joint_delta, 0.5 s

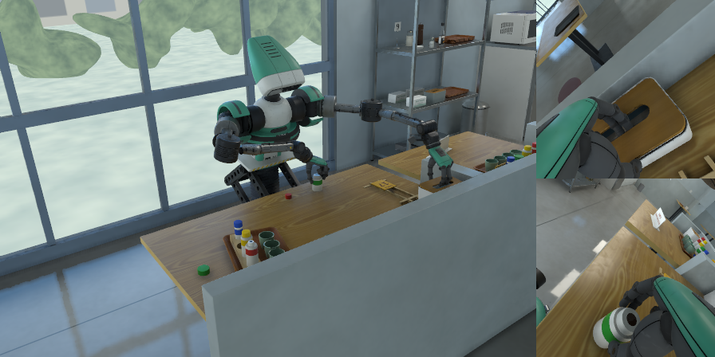R joints 103 37 -105 131 74 -37 9, 313 68 55, 0 8 -100, 1 100 8, 47, tips 15 16 124, 23 77 125, 7 78 125, -10 40 66, -21 39 59. L joints 100 41 -86 49 83 -59 8, 728 359 101, -11 1 -99, -99 2 11, 39, tips 15 -20 124, 24 -74 125, 7 -74 125, -11 -43 56, -22 -42 51. Torso joints 162. Base. Camera 1890 -1164 913, -78 48 -39, 54 84 -6

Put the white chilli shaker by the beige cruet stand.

R500500500499500500499481t501507499i500495500m499494499r500500499l501500499 L500500500500500500500506t500503500i500497500m500497500r500502506l500501503 B500500500
